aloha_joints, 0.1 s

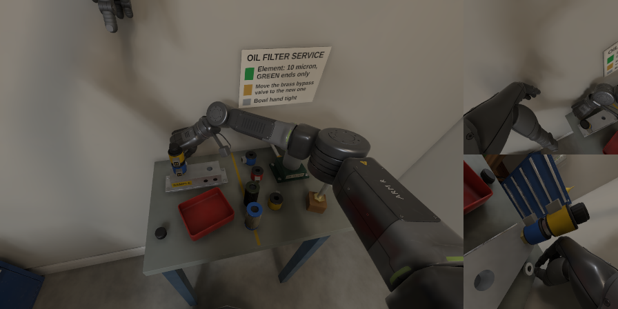R joints 86 17 -86 62 115 -48 -76, 614 40 841, 31 20 -93, -19 97 14, 0, tips 15 39 123, 18 51 125, 6 44 69, -10 41 61, -21 40 55. L joints 119 13 -54 67 62 -113 44, 552 81 1248, 0 0 -100, -100 0 0, 96, tips 15 12 123, 21 -106 124, 4 -106 125, -13 -107 122, -28 -104 102. Torso joints 219. Base. Head -12 38. Camera 136 -18 1308, 69 -17 -70, -21 -98 3
[2.080, 0.223, -0.947, 1.169, 1.089, -1.966, 0.768, 1.00, 0.015, 0.012, 0.123, 0.021, -0.106, 0.124, 0.004, -0.106, 0.125, -0.013, -0.107, 0.122, -0.028, -0.104, 0.102, 1.500, 0.289, -1.496, 1.077, 2.016, -0.846, -1.329, 0.00, 0.015, 0.039, 0.123, 0.018, 0.051, 0.125, 0.006, 0.044, 0.069, -0.010, 0.041, 0.061, -0.021, 0.040, 0.055, 0.219, 0.000, 0.000, 0.000, -0.217, 0.663]

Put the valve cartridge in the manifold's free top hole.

[2.080, 0.223, -0.947, 1.169, 1.089, -1.967, 0.769, 1.00, 0.015, 0.012, 0.123, 0.021, -0.106, 0.124, 0.004, -0.106, 0.125, -0.013, -0.107, 0.122, -0.028, -0.104, 0.102, 1.482, 0.255, -1.487, 1.029, 2.022, -0.859, -1.358, 0.00, 0.015, 0.042, 0.122, 0.018, 0.049, 0.125, 0.006, 0.044, 0.068, -0.010, 0.041, 0.062, -0.021, 0.040, 0.056, 0.219, 0.000, 0.000, 0.000, -0.217, 0.663]
